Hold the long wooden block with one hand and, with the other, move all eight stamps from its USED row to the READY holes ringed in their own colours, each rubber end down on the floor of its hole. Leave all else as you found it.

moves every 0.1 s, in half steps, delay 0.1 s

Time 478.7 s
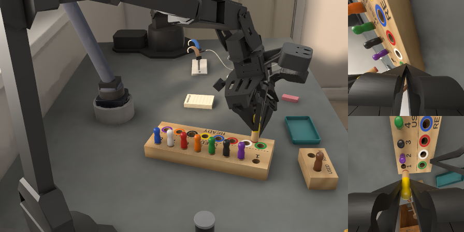C531 R531595393522597495539496592012 L537613410489557418556572542000

R403496588535500483500
R411508584533500484500
R422516574529500487500
R440526558
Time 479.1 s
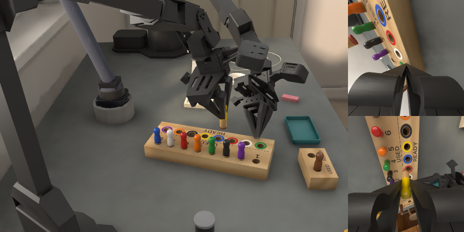C531 R517598406528596508540481589012 L537613410489557418556572542000

R455532543517498493500
R471530528
R482528518507498496500
R494524506501498496500
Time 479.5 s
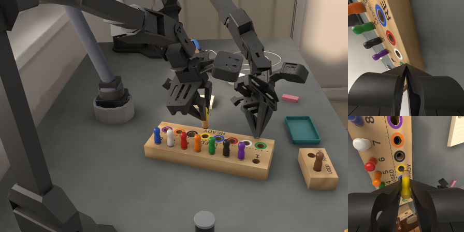C531 R509603412531594516540472587012 L537613410489557418556571542000

R499518498497498497500
hold
hold
R500502500
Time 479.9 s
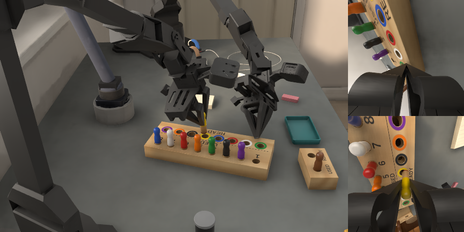C531 R509606412532594515539473588012 L537613410489557418556571542000

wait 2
R506502500497498497500
R510506499494496495500
R510508499
R508506500495498497500
